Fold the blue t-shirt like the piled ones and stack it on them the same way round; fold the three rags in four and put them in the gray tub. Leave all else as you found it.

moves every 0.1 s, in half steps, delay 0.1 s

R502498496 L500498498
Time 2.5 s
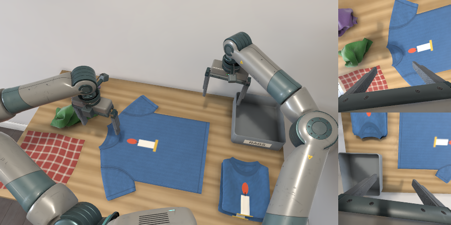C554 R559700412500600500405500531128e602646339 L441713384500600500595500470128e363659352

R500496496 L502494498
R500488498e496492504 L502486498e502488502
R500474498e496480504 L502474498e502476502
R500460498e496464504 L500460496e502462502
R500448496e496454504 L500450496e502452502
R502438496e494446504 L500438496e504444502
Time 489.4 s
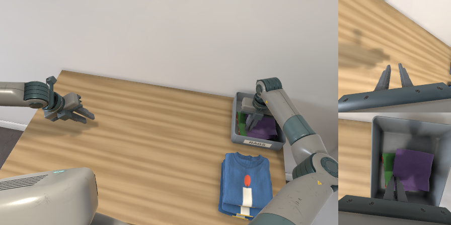C554 R594736399500600499597500477006e605661315 L426717397535590527588458523028e326629350

hold
hold
R500500496
hold
hold
hold
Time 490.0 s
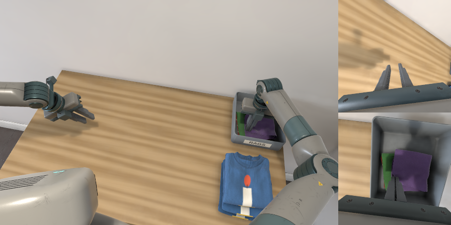C554 R594736399500600500597500477002e606661314 L426717397535590527588458523028e326629350

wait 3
R502492496498500502500
R502484496498500504500
R502478494496500506500
R502476494
R502476494496500506500
R502474494
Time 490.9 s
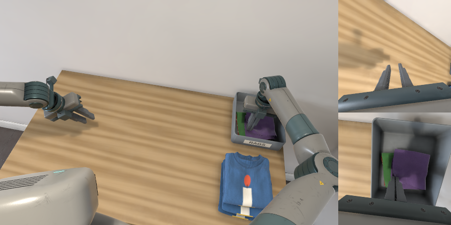C554 R595733398497600498597502477002e606660315 L426717397535590527588458523028e326629350

R502474494496500506500
R500476494
R500482494498500504500
R500490496
hold
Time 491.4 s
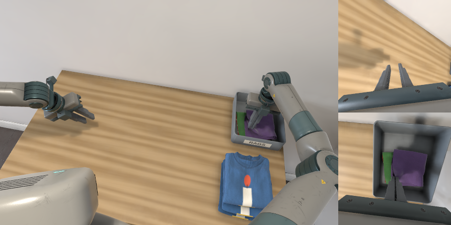C554 R595729398494600496597505477002e606658315 L426717397535590527588458523028e326629350

hold
hold
R500496494
R498496490498498500500
R499496486
R499496484
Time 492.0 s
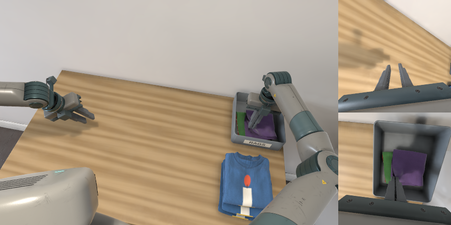C554 R595728397494600496597505477002e607658315 L426717397535590527588458523028e326629350

R501496484498498502500
R501498484
R499500484498496502500
R497502484500496500500
R497504484500496500500
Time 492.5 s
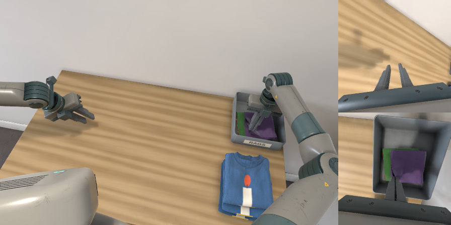C554 R595728394493600494597505478002e608658313 L426717397535590527588458523028e326629350

R497506486500496500500
R497508486
R497508486500496500500
R499508488
R499508488
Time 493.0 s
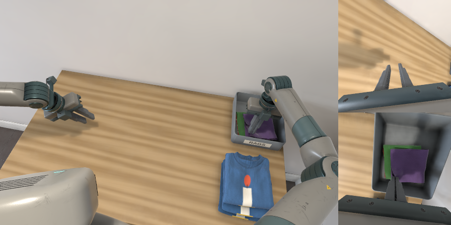C554 R594730391494600494598505481002e609659311 L426717397535590527588458523028e326629350

R499510488
R499510488
R498510490
R498508492
R498506494
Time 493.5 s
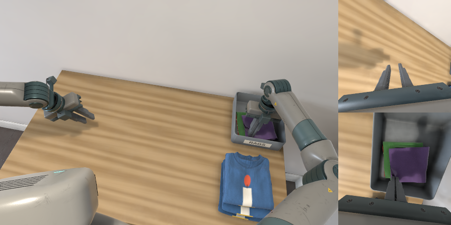C554 R594732389494600493598505482002e610660309 L426717397535590527588458523028e326629350

hold
hold
hold
R496498500502500500510
R494498500502500500514
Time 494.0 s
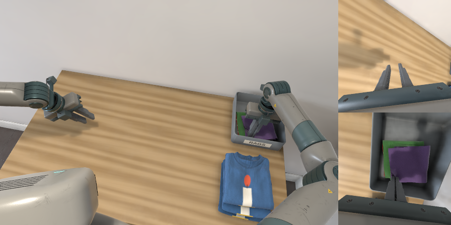C554 R594733389494600493598505482002e610660309 L426717397535590527588458523028e326629350

R492498502
R490498502500500500500
R486496503
R482496503500500500504
R480494503
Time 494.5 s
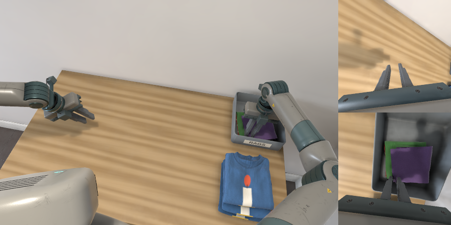C554 R592733390494600494598505482020e610661309 L426717397535590527588458523028e326629350

R480492503
R484486505500498498500
R486480505502498496503
R490472506502496494500
R492464506502496494500
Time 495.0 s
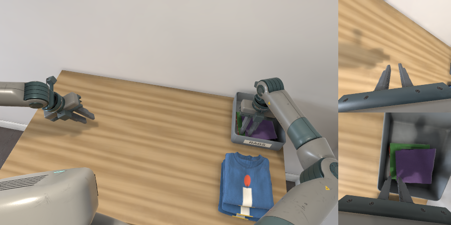C554 R588731391495600495598504483023e609660311 L426717397535590527588458523028e326629350

R494456506502496494500
R492450506504496494507
R488444503506492494500
R486438501508488496505
R482430497508486498500
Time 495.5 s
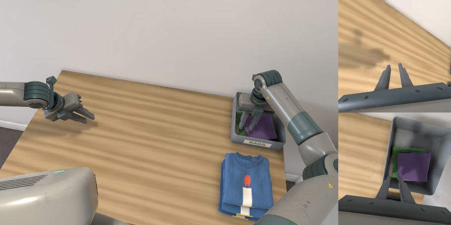C554 R586722392500600497599500487035e609656312 L426717397535590527588458523028e326629350

R478426495508484498505
R474426493508484498500
R470430491510484496503
R466438488508484494500
R463444486506482490504
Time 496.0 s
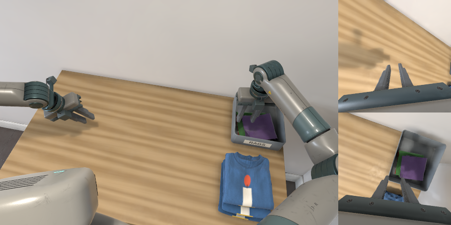C554 R581707392501600504600499498043e612650310 L426717397535590527588458523028e326629350

R455448484505480486500
R447452482503480484503
R437454477503480484500
R431454473503482486503e487464525
R423458469503480486500e483454531
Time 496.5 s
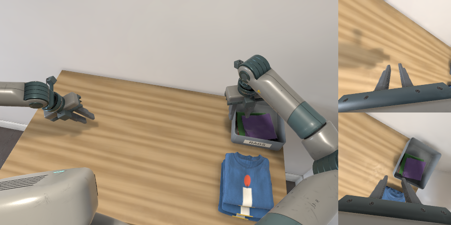C554 R571697388511599509599488512053e611646312 L426717397535590527588458523028e326629350

R417458466503480486504e480442533
R408464462503480484500e474434539 Le504498504
R402466460503482486503e468428543
R396472457503482486500e460420548
R398476457503482486500e450430554
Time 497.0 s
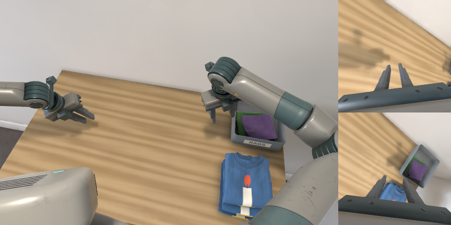C554 R553689381520597514594477525060e607634319 L426717397535590527588458523028e326629350

R425484469
hold
R488496491
hold
hold
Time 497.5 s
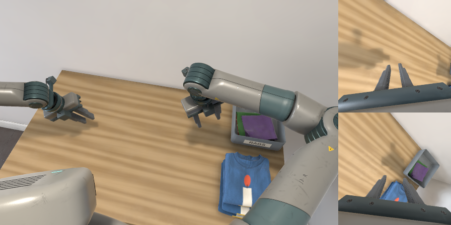C554 R541687376524596516591472531060e600624326 L425717397535590527588458523028e326629350

R500498498500498500500
R500498498
hold
hold
hold
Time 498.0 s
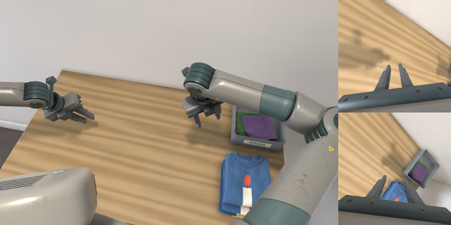C554 R541687376524596516591472532060e600624326 L425717397535590527588458523028e326629350

hold
hold
hold
hold
hold
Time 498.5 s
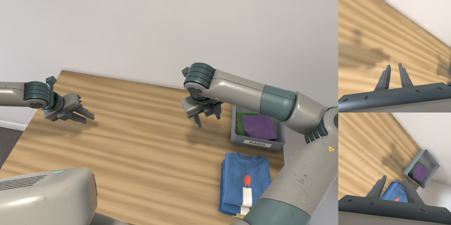C554 R541687376524596516591472532060e600624326 L426717397535590527588458523028e326629350

done
